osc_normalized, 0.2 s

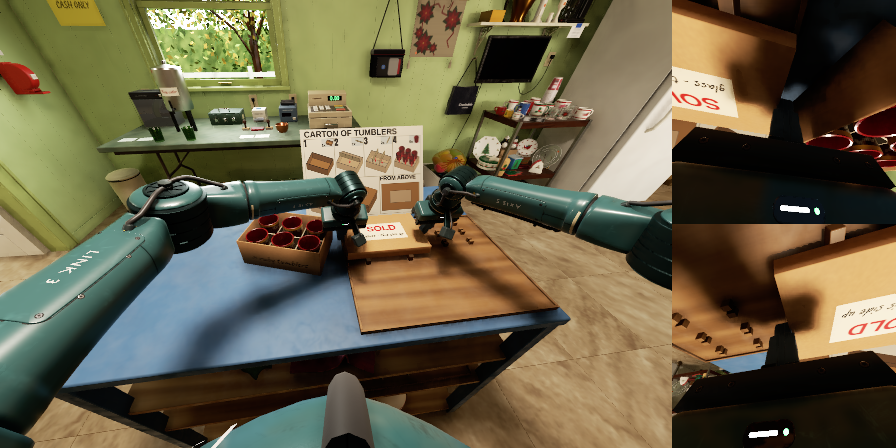R 639 -239 50, 37 4 -93, -15 99 -1, 0. L 603 7 50, 37 7 -93, -18 98 1, 0. Base. Head 2 38. Camera 115 3 476, 78 3 -62, 4 -100 0

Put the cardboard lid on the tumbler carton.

[-0.001, 0.001, 0.156, 0.000, 0.000, 0.000, 1.00, 0.000, 0.004, 0.157, 0.008, -0.003, 0.001, 1.00, 0.000, 0.000, 0.000, 0.000, 0.000]
